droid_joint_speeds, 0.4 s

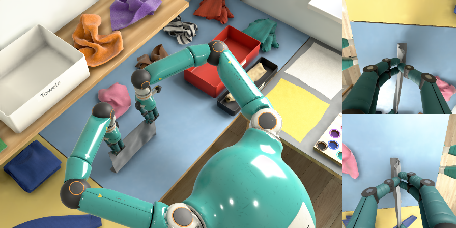R joints 127 52 -81 94 -73 90 70, 508 -64 165, -4 0 -100, -100 0 4, 0, tips 0 -7 144, 12 7 146, -12 6 146. L joints 127 61 -82 99 -74 89 66, 512 122 165, -2 0 -100, 100 1 -2, 0, tips 0 6 144, 12 -7 146, -12 -6 146. Torso joints 359. Base. Camera -251 590 1614, 40 -41 -82, -75 -65 -4

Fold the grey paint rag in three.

[-0.03, 0.05, -0.06, 0.24, -0.03, -0.13, 0.16, 1.00, 0.000, 0.000, 0.000, 0.000, 0.000, 0.000, 0.000, 0.000, 0.000, -0.06, 0.07, -0.03, 0.25, -0.06, -0.11, 0.15, 1.00, 0.000, 0.000, 0.000, 0.000, 0.000, 0.000, 0.000, 0.000, 0.000, 0.000, 0.000, 0.000, 0.000]
